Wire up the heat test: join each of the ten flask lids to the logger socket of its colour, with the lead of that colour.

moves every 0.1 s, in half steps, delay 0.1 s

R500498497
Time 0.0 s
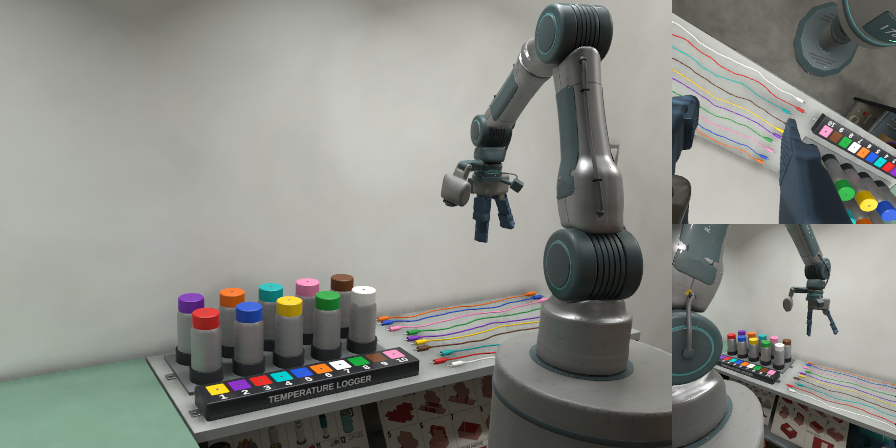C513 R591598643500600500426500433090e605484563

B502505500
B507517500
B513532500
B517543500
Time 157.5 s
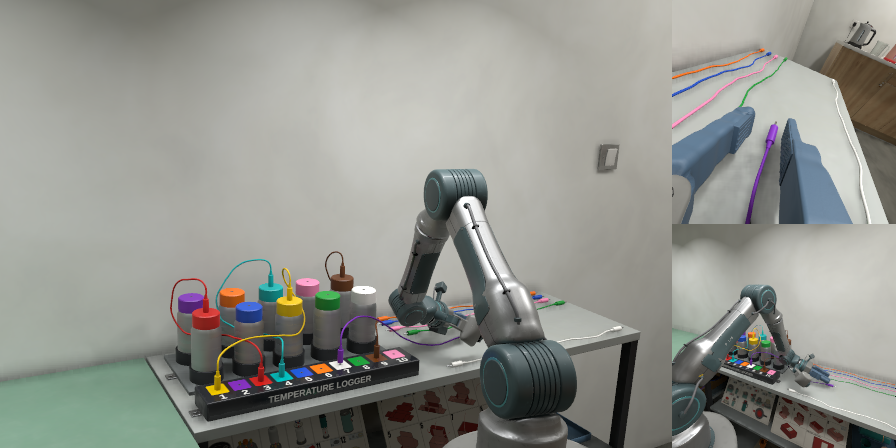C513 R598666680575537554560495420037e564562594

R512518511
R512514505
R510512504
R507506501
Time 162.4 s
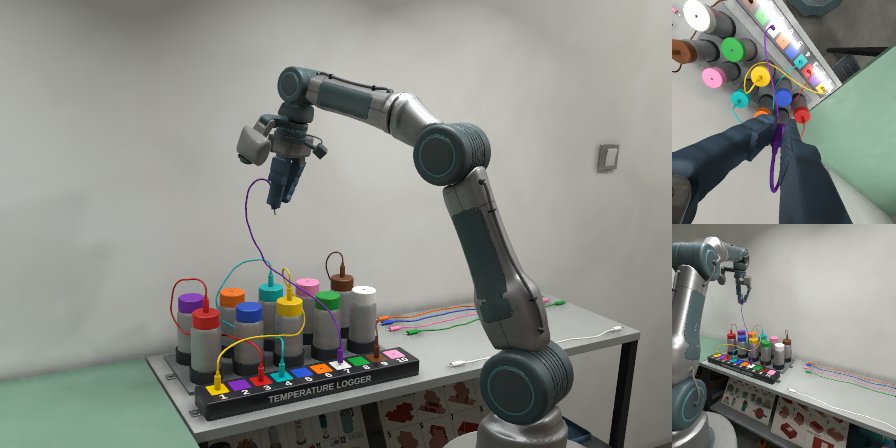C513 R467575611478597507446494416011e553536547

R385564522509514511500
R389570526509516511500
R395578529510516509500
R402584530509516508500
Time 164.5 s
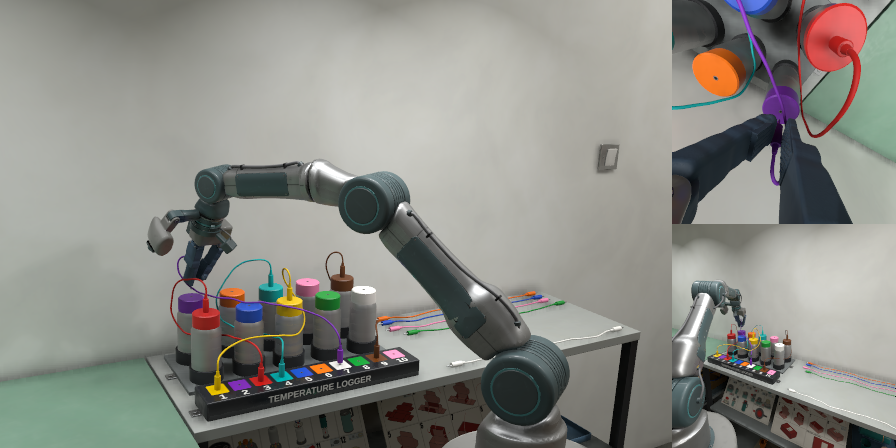C513 R421623625470592525429496430011e521561559

R504508498
R504518498
R503520500
R501514499
R503510500497500500500
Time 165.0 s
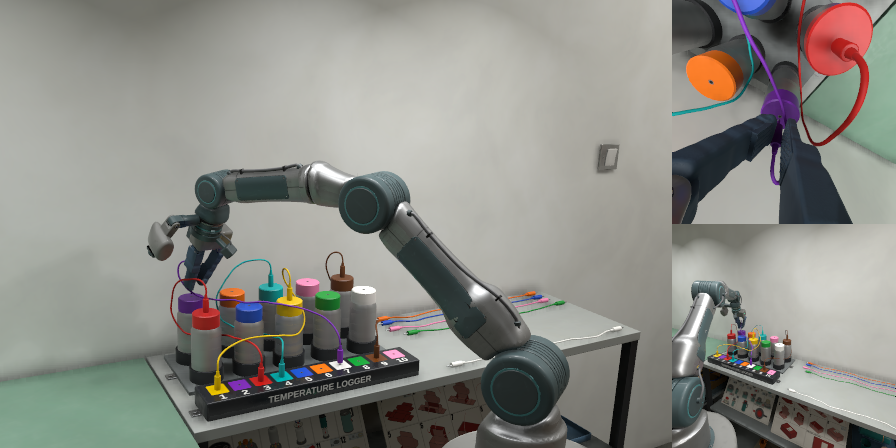C513 R421626625470592525429496430011e521561559

R503508500
R503508500
R504510498
hold
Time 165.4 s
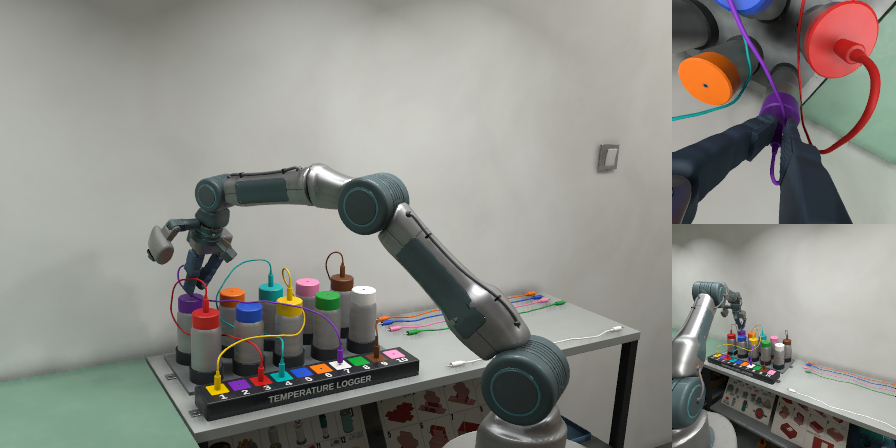C513 R421628625470592524429495430011e521561559

hold
hold
R504512498497500497500
R504516498494500495500
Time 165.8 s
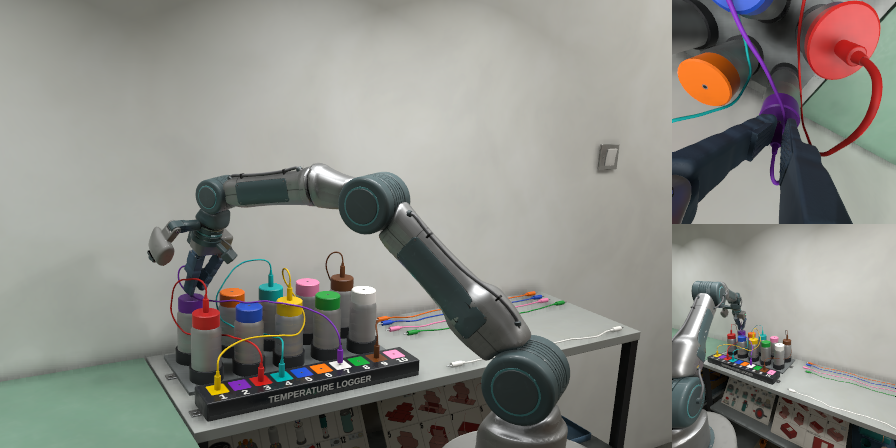C513 R421628625470592524429495430011e521561559

R504520498
R504522498
R506528497
R506532497
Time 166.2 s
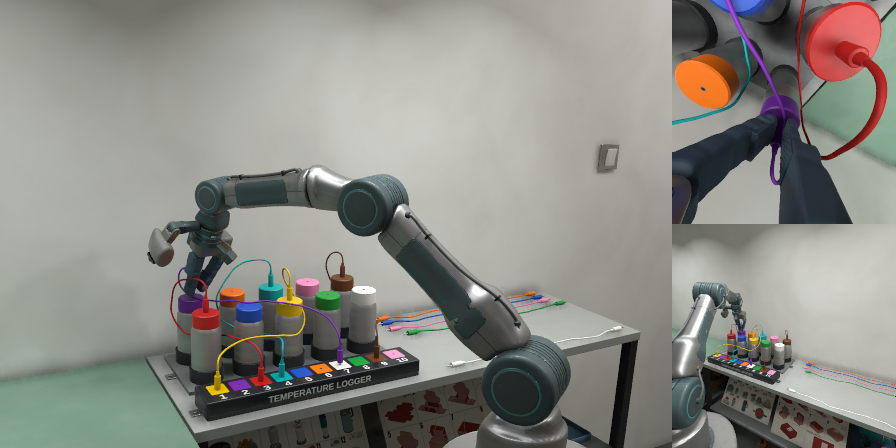C513 R421629625470593523429495430011e520562560

hold
R504528498
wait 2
R504514498
R504504498
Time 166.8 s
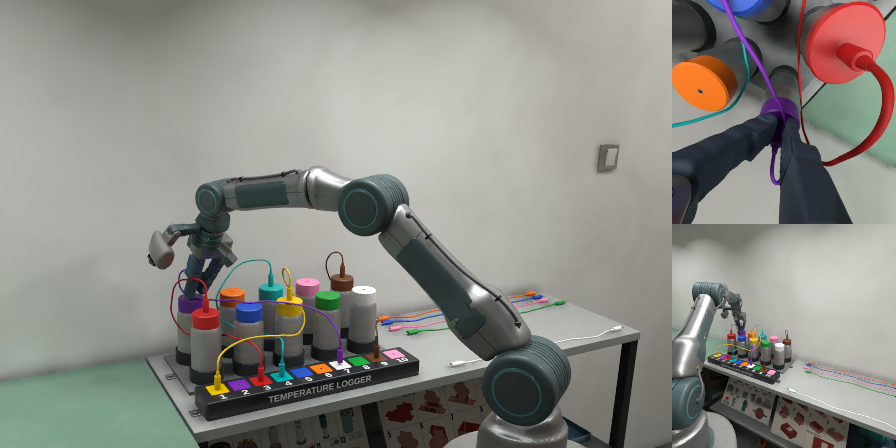C513 R421631625470593523429495430011e520562560

R504498498
R503496500
R504494498
hold
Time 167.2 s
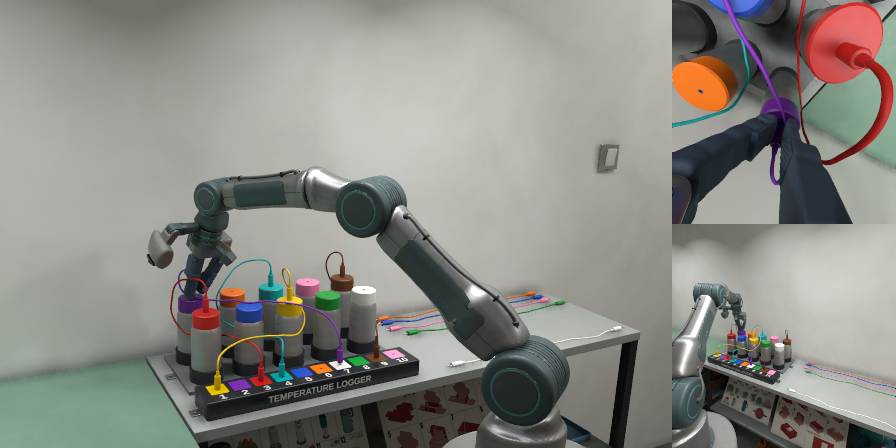C513 R421631625472594522428495430011e520563560

hold
R504494498500500500511
hold
hold
